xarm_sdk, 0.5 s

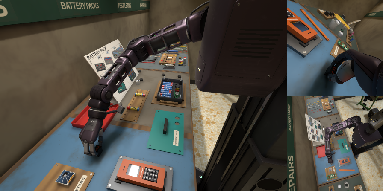R 431 127 829, 0 5 -100, 10 99 5, 24, tips 12 21 104, 20 57 105, 5 57 105, -8 33 55, -18 33 49. Base. Camera 188 398 1266, 20 -82 -54, -97 -23 -1
arm.set_servo_cartesian([431.2, 126.7, 828.7, 177.4, -0.1, 174.3])
arm.set_gripper_position(248)
arm.move_thumb(12.3, 20.7, 104.4)
arm.move_index(20.1, 56.7, 105.3)
arm.move_middle(5.3, 57.0, 105.1)
arm.move_ring(-8.5, 33.4, 54.8)
arm.move_little(-17.7, 33.1, 49.2)
base.move(0.0, 0.0, 0.0)

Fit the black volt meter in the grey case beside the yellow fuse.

arm.set_servo_cartesian([424.1, 112.7, 866.5, 177.4, -0.1, 174.3])
arm.set_gripper_position(83)
arm.move_thumb(15.2, 42.3, 97.8)
arm.move_index(18.4, 45.4, 102.4)
arm.move_middle(4.3, 47.0, 101.1)
arm.move_ring(-8.4, 33.3, 50.4)
arm.move_little(-17.7, 33.2, 45.4)
base.move(0.0, -0.1, 0.0)
